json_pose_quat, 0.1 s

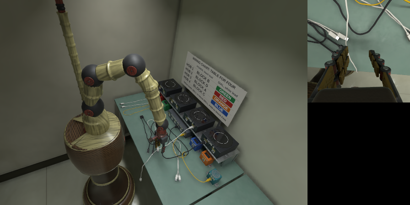R 439 -170 140, 6 2 -100, 28 -96 0, 50. Base. Camera 124 -779 1164, 27 71 -65, 95 -30 7
{"arm": {"position": [0.439, -0.170, 0.140], "rotation": [0.004, -0.990, -0.141, -0.031], "gripper": 0.050}, "base": [0.000, 0.000, 0.000]}

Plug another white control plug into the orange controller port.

{"arm": {"position": [0.391, -0.184, 0.117], "rotation": [0.001, -0.988, -0.150, -0.028]}}
